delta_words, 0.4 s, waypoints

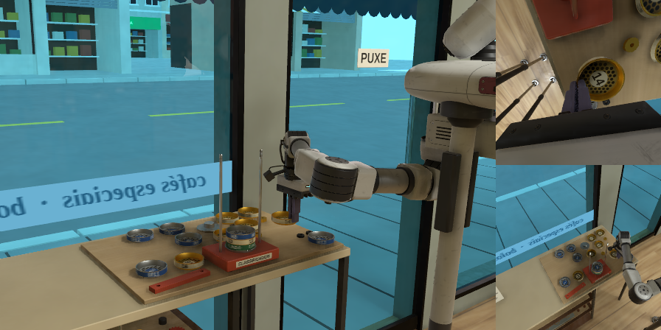R 141 475 1470, 0 100 0, -58 0 81, 3. Base. Camera 583, 0 21 98, 100 -1 0

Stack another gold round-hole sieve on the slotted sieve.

R left 33 up 24 near 111 tipaway 0 close 3 B500500500
